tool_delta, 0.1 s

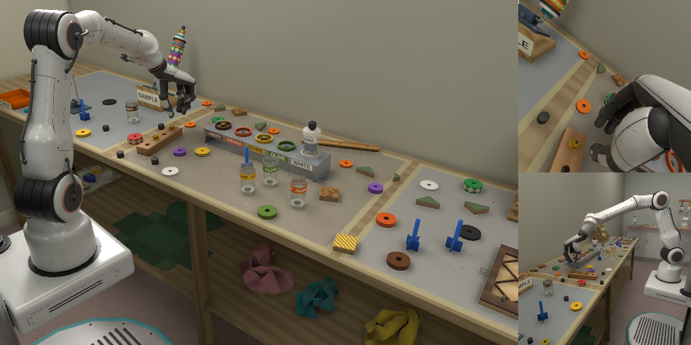R -294 609 1492, 1 100 0, 60 0 80, 27, tips 22 42 177, 34 91 178, 9 90 178, -14 57 94, -30 56 85. Base. Camera 1518, 0 50 86, 100 -1 0

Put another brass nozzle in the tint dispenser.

R522491514500501491500t500500500i500500500m500500500r500500500l500500500 B500500500
